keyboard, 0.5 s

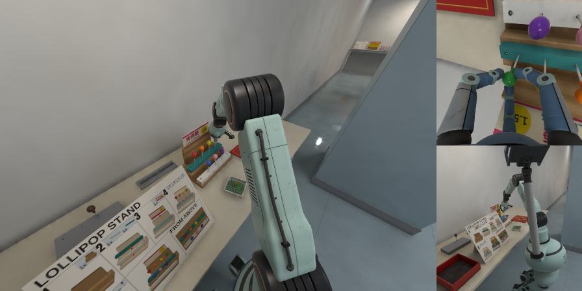R -15 513 702, -12 89 44, -92 7 -39, 21, tips 0 -19 146, 16 9 146, -16 10 146. Base. Camera 670, 0 63 77, 100 0 0

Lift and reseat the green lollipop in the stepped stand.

> a3 r27 s1 i1 j1 x15
